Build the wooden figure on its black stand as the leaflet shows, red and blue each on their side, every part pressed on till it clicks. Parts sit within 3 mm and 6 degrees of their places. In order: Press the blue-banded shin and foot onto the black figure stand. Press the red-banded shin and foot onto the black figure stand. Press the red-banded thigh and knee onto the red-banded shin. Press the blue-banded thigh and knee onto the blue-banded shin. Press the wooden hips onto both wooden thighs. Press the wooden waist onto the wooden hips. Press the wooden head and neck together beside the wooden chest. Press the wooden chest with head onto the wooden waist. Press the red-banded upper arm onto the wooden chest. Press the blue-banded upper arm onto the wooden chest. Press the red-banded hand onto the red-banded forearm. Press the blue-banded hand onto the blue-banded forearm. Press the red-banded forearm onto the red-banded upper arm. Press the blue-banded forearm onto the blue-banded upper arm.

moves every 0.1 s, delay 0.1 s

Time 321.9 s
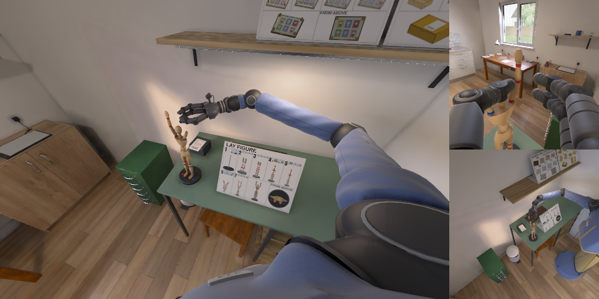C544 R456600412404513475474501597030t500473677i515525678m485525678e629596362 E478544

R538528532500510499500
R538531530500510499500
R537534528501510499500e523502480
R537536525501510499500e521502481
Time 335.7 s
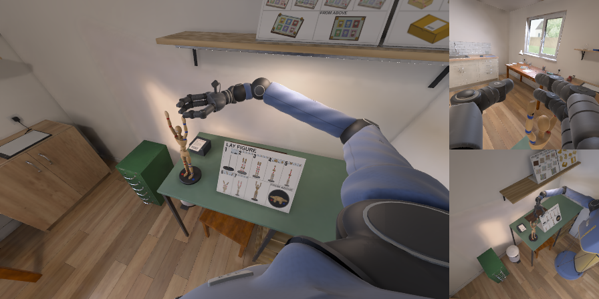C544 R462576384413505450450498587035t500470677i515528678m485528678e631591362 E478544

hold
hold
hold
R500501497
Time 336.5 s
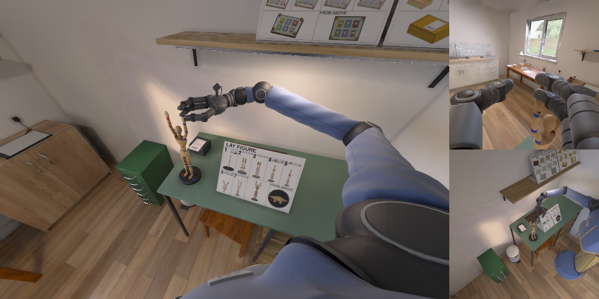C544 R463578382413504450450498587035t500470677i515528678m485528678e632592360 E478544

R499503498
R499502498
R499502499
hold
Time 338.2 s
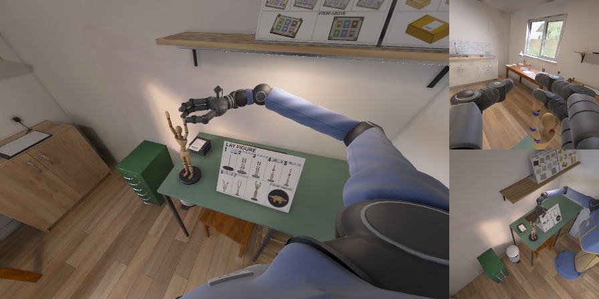C544 R463579383413504450450496587035t500470677i515528678m485527678e632591361 E478544

R497492499m500503501
R498491499m500503501
R497491500m500501500
R494493506500500499500m500499499
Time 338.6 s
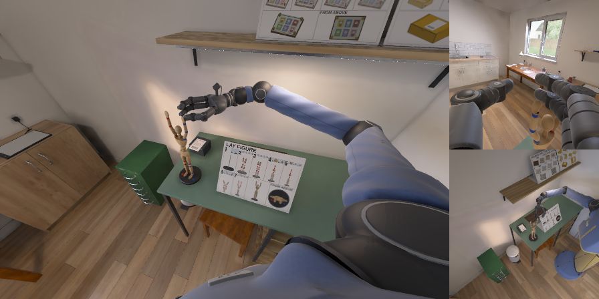C544 R463577383413504450450498587036t500470677i515528678m485530679e632591361 E478544

R491497513501500498500m500498499
R491502514501500497500
R492507510501500497500
R495514504502500497500
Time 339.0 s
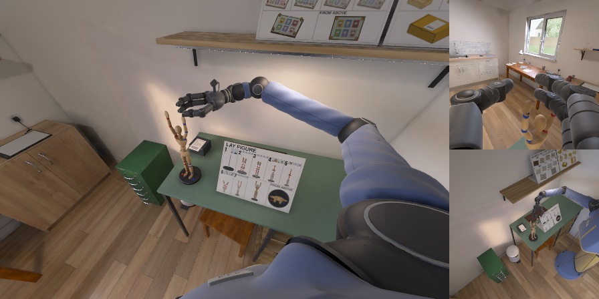C544 R460577388414507450450499586036t500470677i515528678m485529678e627589365 E478544

R499521500503500497500e502495500
R500526497503501496500
R500527498503501495500
R499526498502500495500
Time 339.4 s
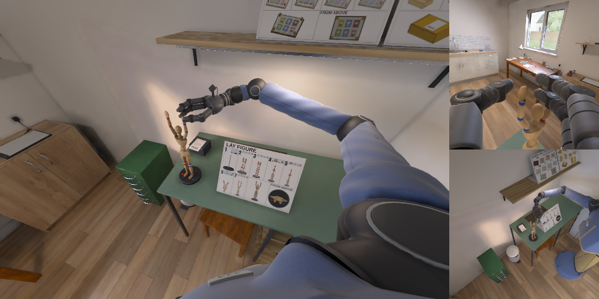C544 R459587389414513451450498587036t500470677i515528678m485529678e627588365 E478544

R499524498502500496500
R499517498
R499509498501500498500
R500504498
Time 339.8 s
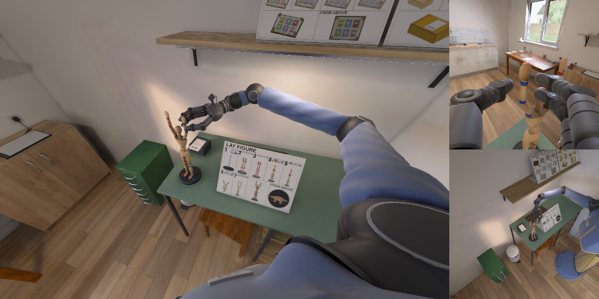C544 R459595389414517451450499587036t500470677i515528678m485529678e627589365 E478544

R499500498501500499500
hold
hold
Rt500505500i500496500m500496500
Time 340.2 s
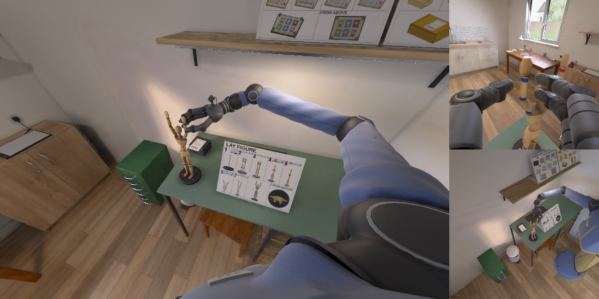C544 R459597389415518451450499587036t500470677i515528678m485529678e627588365 E478544

R500499499t500506500i500495500m500495500
Ri500495500m500495500
Rt500506500i500495500m500495500
Rt500506500i500495500m500495500
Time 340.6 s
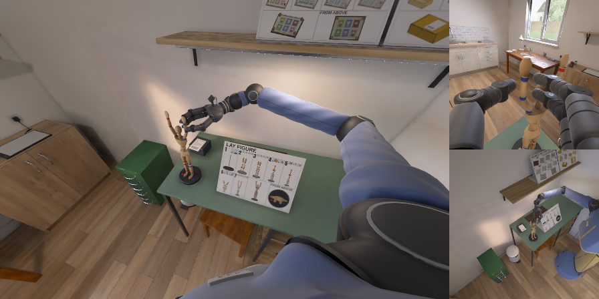C544 R459597389415518451450499587026t500475677i515524678m485524678e627588365 E478544

Rt500506500i500495500m500495500
Rt500506500i500495500m500495500
Rt500506500i500495500m500495500
Rt500506500i500495500m500495500
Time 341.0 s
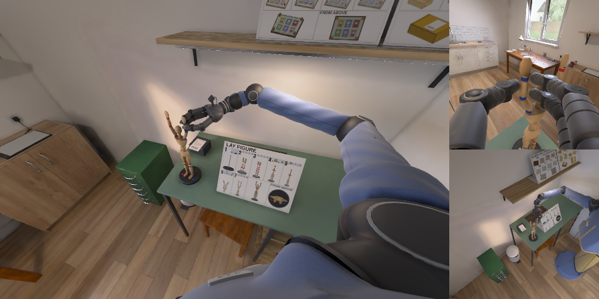C544 R459597389415518451450499587013t500483677i515518678m485518678e627588365 E478544

Rt500500499i500499500m500498500
Rt500506497i500496498m500496498
Rt500512494i500491496m500492496
Rt500517492i500488495m500489495
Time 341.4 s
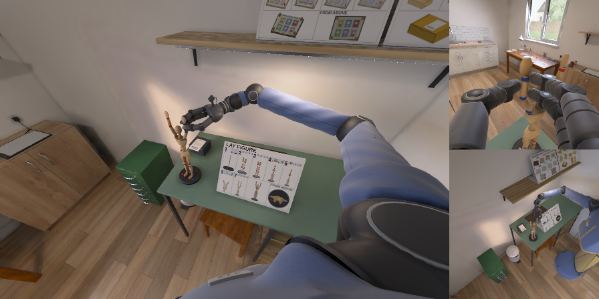C544 R459597389415518451450499587010t500484677i515516678m485516678e627588365 E478544

Rt500516493m500489496
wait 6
R499498498
R499497498
hold
R500496498
R500496498
hold
hold
R500498498t500507497i500494498m500494498
R500499498t500499500i500499500m500499500
Rt500498500i500502500m500502500
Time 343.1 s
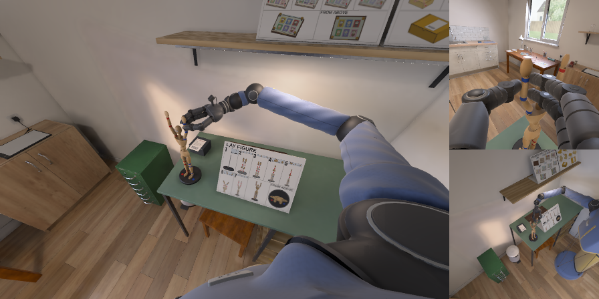C544 R459596389415519451450499587009t500485676i515516678m485516678e627588365 E478544

Rt500498500i500503500m500503500
Rt500497500i500504500m500504500
R500500499t500491500i500508500m500508500
R503499501t500489500i500509500m500509500
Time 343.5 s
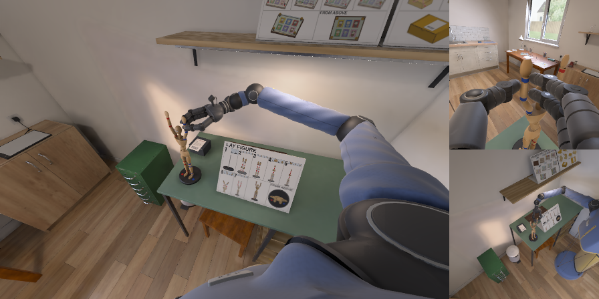C544 R460596389415518451450499587016t500481676i515519678m485520678e627588365 E478544

R508497504500501500500t500491500
R517493508t500495500
R524492510500502501500i500502500e518489491
R524494506500504501500e524492484
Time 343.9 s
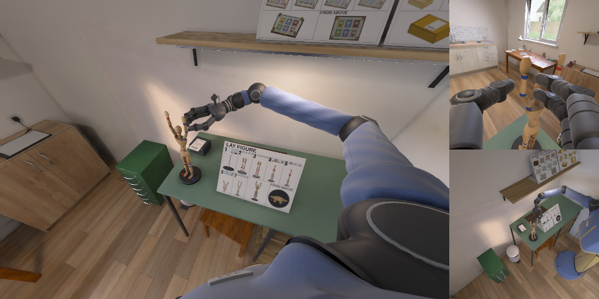C544 R465595392414518452451499587034t500471676i515527678m485528678e632586362 E478544

R522499496501506501500
R518506482501509502500
R514512471501512503500
R512517461501515504500e546496456
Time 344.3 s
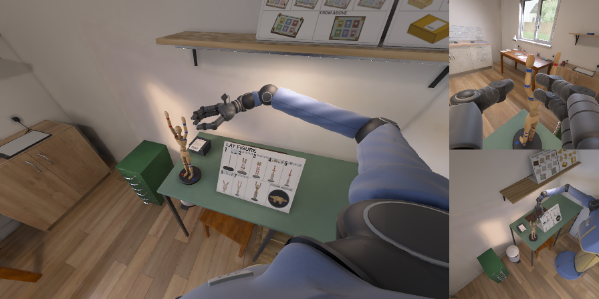C544 R473596391410517460459497591035t500471676i515528678m485528678e642586354 E478544

R510519455501517505500e546489454
R502520450500517505500
R491521448500515505500
R479521451500513504500
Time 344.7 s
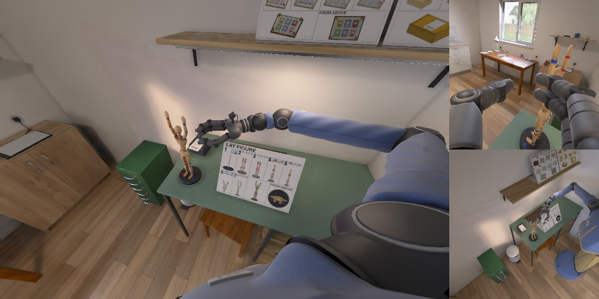C544 R475604371402512484484494598035t500471676i515528678m485528678e659584336 E478544

R471520454500510503500
R471516462501508502500
R475513468501506502500
R483508478500504501500
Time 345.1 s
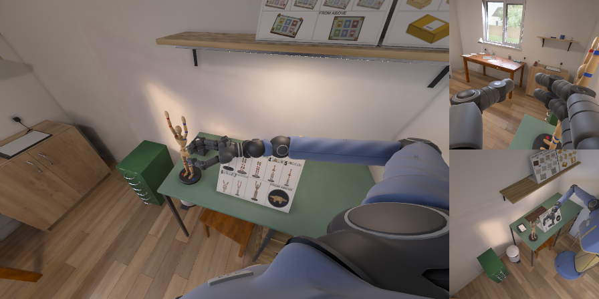C544 R464612355400508499498492600035t500471676i515528678m485528678e656596335 E478544

R489505485500502500500
R495502491500501500500
hold
hold
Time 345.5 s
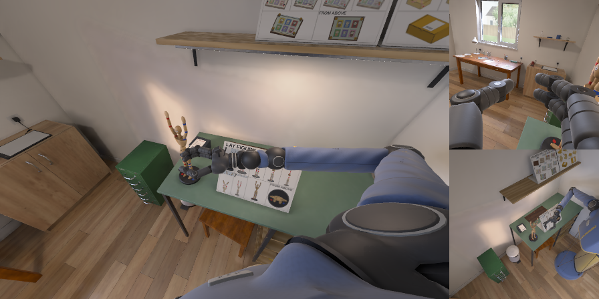C544 R460614350400507502501493600035t500471676i515528678m485528678e654600336 E478544

hold
hold
hold
hold
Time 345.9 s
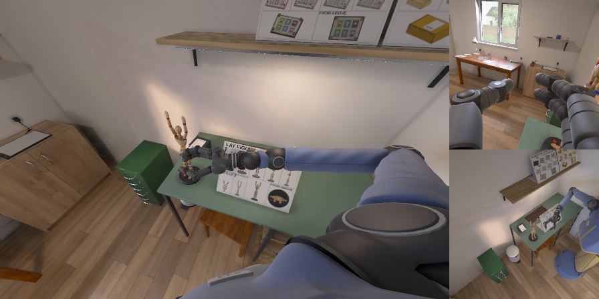C544 R460614350400507502501493600035t500471676i515528678m485528678e653600336 E478544

hold
hold
hold
hold
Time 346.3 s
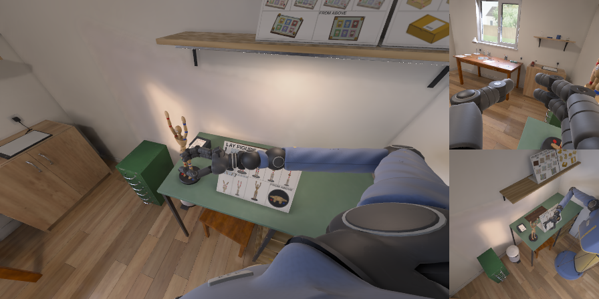C544 R460614350400507502501493600035t500471676i515528678m485528678e653600336 E478544

done
